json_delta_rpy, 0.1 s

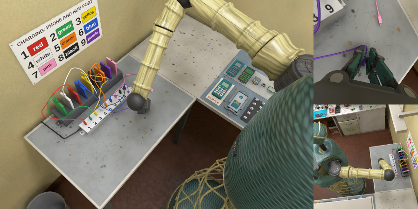R 580 -292 30, -4 -47 -88, -96 -23 16, 13. Camera 382 350 1117, 11 -52 -84, -94 -32 7

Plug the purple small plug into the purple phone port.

{"arm": {"position": {"x": -0.8, "y": -2.1, "z": -2.1}, "rotation": {"roll": 4.0, "pitch": -0.7, "yaw": -0.3}, "grip": 0.09}}
